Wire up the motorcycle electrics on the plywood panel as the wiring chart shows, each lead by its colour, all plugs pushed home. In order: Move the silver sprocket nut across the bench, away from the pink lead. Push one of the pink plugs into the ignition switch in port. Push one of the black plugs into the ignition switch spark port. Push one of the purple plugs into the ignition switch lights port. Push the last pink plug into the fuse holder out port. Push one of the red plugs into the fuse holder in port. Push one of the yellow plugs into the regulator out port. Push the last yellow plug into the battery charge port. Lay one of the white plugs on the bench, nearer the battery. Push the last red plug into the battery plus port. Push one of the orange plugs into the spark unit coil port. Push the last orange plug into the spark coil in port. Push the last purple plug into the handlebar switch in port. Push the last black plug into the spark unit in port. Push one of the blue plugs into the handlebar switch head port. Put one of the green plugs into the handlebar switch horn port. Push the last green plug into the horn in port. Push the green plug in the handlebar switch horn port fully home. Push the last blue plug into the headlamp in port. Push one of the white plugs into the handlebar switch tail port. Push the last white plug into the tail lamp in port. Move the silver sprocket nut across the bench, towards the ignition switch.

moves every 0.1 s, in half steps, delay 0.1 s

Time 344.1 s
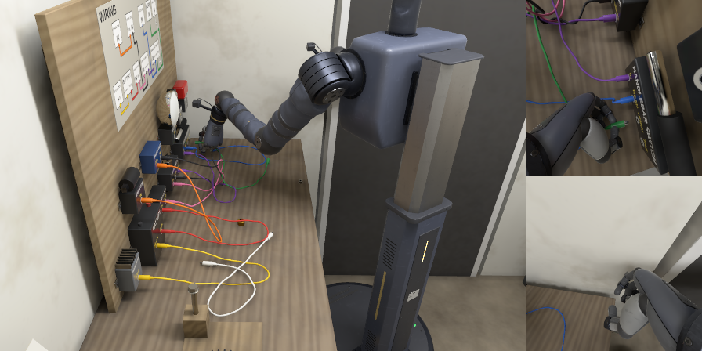C531 R544646639447584494517518597011t517528607i517566608m506543574r490541566l479539559e642616639 L443689622448563558493429570001t517465607i518445609m507455562r489457556l478458551e510649547

hold
hold
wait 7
L517494497
L533488495498502499500
L544484489491510500500
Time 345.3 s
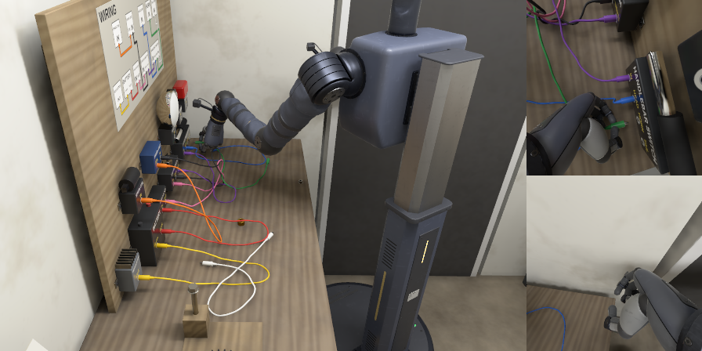C531 R544646639447584494517518597011t517528607i517566608m506543574r490541566l479539559e642616639 L446688622448563558493429570001t517465607i518445609m507455562r489457556l478458551e512651547

L545482483484520502500
L538488480479526502500t501493497i502508496
L528492477477528503500t501491496i502509495
L521494477476528505500t501490495i502510494
L517496477476528505500t501489494i501511493
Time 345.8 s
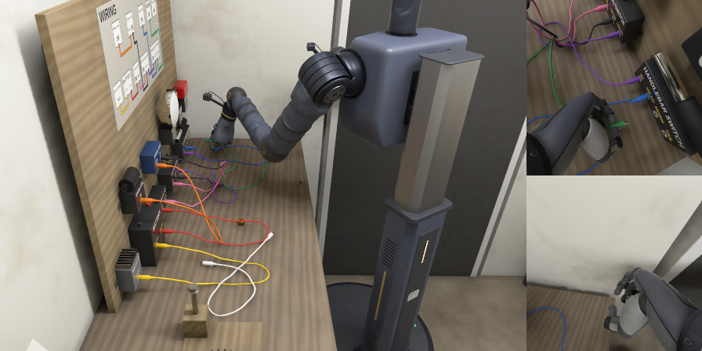C531 R544646639447584494517518597011t517528607i517566608m506543574r490541566l479539559e642616639 L456685617459572556510442581001t517465607i519445609m507455562r489457556l478458551e513654541

L515498476477528507500t501493496i501508495
L513498475479528508500
L513502475478528510500t501493497i500507496
L511502476477528512500
L509504475479528513500
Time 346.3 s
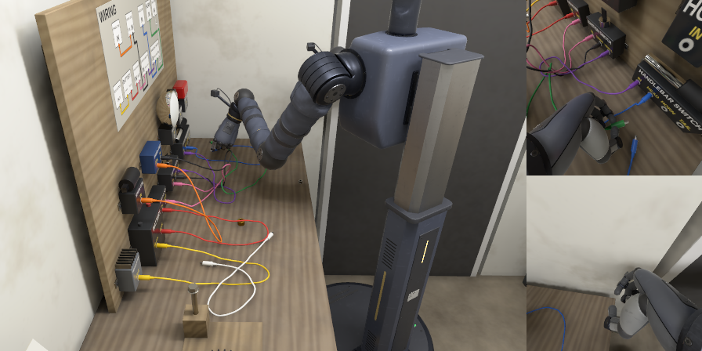C531 R544646639447584494517518597011t517528607i517566608m506543574r490541566l479539559e642616639 L461685610467581549537463585001t517466607i519445609m507455562r489457556l478458551e511657534

L506506476482528512500
L507508475481528513500
L507508475482528516500
L505512474484528517500
L503516473485528515500
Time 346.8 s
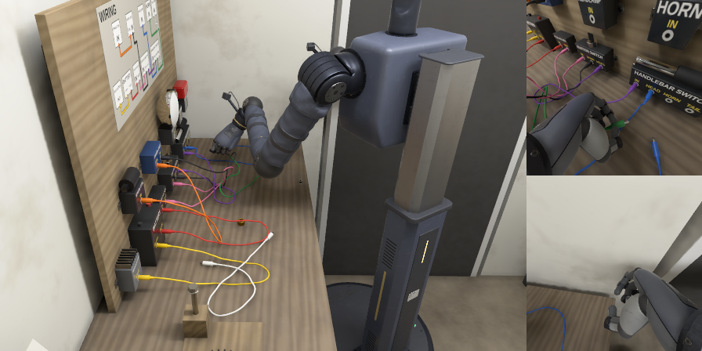C531 R544646639447584494517518597011t517528607i517566608m506543574r490541566l479539559e642616639 L463687603469585543562484577001t517465607i519445609m507455562r489457556l478458551e508659523

L504524471485526515500
L504532471489522515500e485502450
L502536477494514508500
L501534483
L500528489
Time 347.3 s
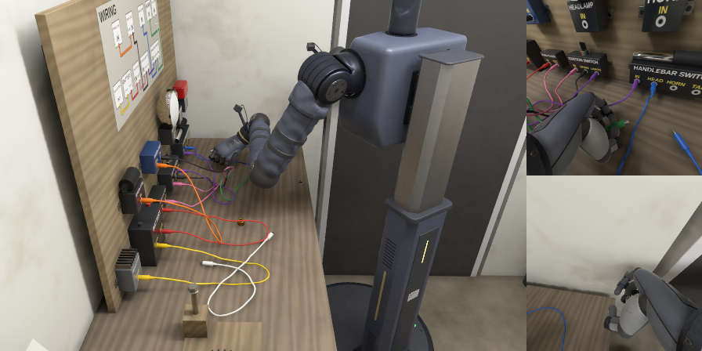C531 R544646639447584494517518597011t517528607i517566608m506543574r490541566l479539559e642616639 L464695596467586540577500564001t517465607i519445609m507455562r489457556l478458551e506660513

L500520496
L501514498
L500508500
L500504500t501496498i501503497m500501503r500501502l500501501
Lt500502499i499496498m500501506r501502507l501501503
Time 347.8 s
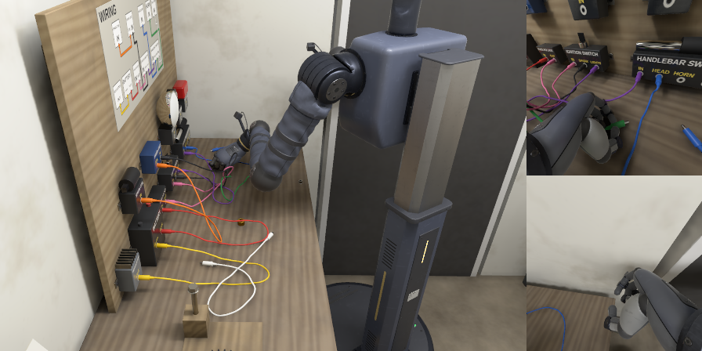C531 R545646639447584494517518597011t517528607i517566608m506543574r490541566l479539559e642616639 L464700595467586540577500564001t518465607i519445609m507455562r489457556l478458551e507660512

Lt500505501i499491499m499501509r500502505l501502507
Lt500506500i499491499r500501503l501501504
Li499494500m500499504r500500502
Lm500500502r500500502l500500502
Lm500500502r500500502
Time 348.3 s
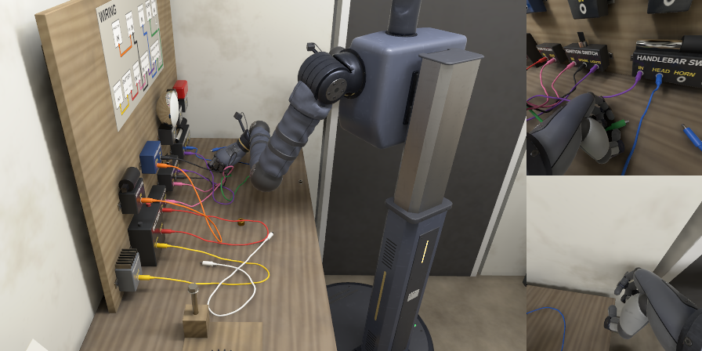C531 R544646639447584494517518597011t517528607i517566608m506543574r490541566l479539559e642616639 L464700595467586540577500564011t518471606i518435607m506456572r490460562l479460557e507660512

L500496500i500501500r500500502
L500486500m500500501r500500502l500500501
L503472499r500500502
L509460495
L515454491l501501501
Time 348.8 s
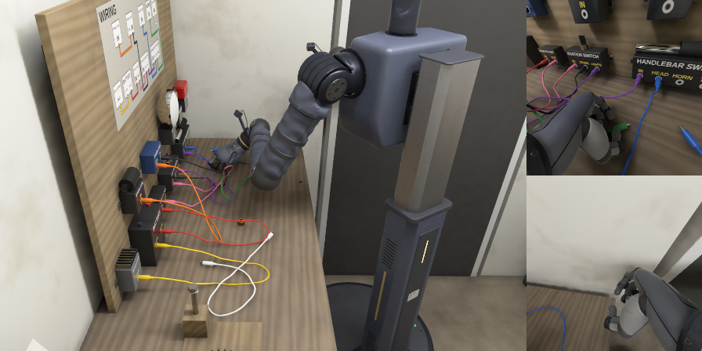C531 R544646639447584494517518597011t517528607i517566608m506543574r490541566l479539559e642616639 L464696595467586540577499564011t518472606i518435607m506456574r490460566l478460559e506660512

L520460489e494498493
L523470488
L519482491
L516490494
hold
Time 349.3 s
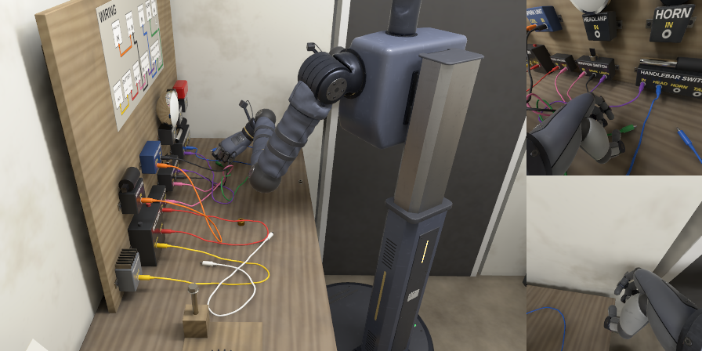C531 R544646639447584494517518597011t517528607i517566608m506543574r490541566l479539559e642616639 L469687592467586540577500564011t518472606i518435607m506456574r490460566l479461560e506660510

hold
L500500500
hold
L497500501
L490504508
L479512517
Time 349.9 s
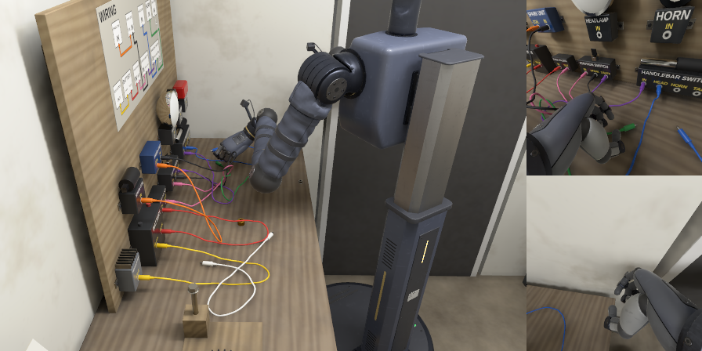C531 R545646639447584494517518597011t517528607i517566608m506543574r490541566l479539559e642616639 L469687592467586540577500564011t518472606i518435607m506456574r490460566l479461560e506660511

L473532521
L475548517
L484546511
L496532505e501500503
L500524500
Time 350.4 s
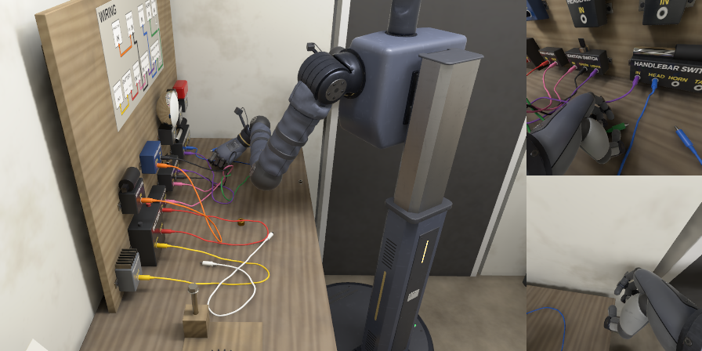C531 R544646639447584494517518597011t517528607i517566608m506543574r490541566l479539559e642616639 L464697596467586540577499564011t518472606i518435607m506456574r490460566l479461560e507660514

L501518498
L503514499
L500510500
hold
L500506500500498500500i500500501
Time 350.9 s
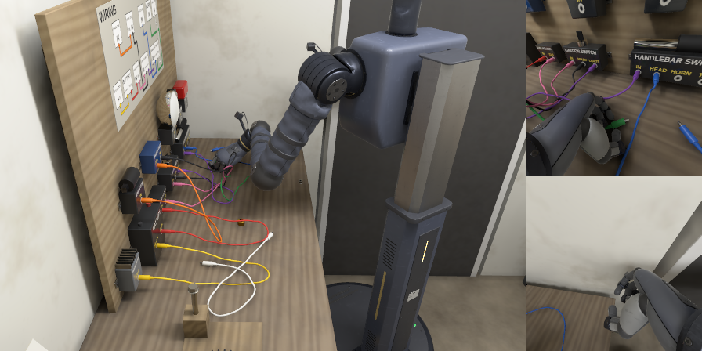C531 R545646639447584494517518597011t517528607i517566608m506543574r490541566l479539559e642616639 L464700596467586540577500564011t518472606i518435607m506456574r490460566l479461560e507660514

Lt499499501
Lt499495501i500504501
hold
Li501505500
Li501505500
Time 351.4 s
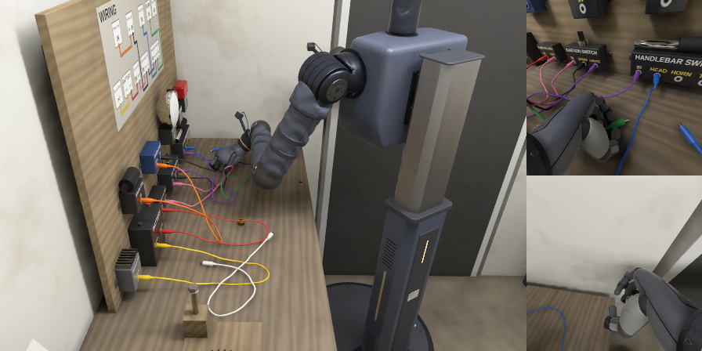C531 R545646639447584494517518597011t517528607i517566608m506543574r490541566l479539559e642616639 L464700596466585540576499565005t518468607i518439608m506456574r490460566l479461560e507661514

Lt499498500i500505500
L499506497t499498500i500505500
Lt499500500i500501500
Lt500496498i501505498m500500499r500500499l500500499
Lt501491495i502509495m500500497r500500497l500500497
